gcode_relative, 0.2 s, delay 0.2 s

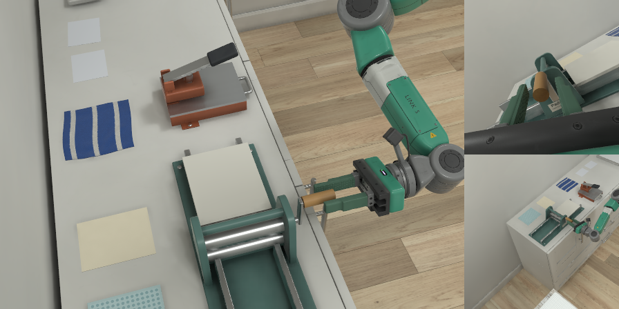R 516 321 920, 100 -1 0, -1 -95 -30, 42. Camera 781 843 1741, -13 -62 -77, -97 25 -5

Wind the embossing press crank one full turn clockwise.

G91 G1 X-0.1 Y-0.7 Z0.1 A0.0 B0.1 C-0.3 S25.7
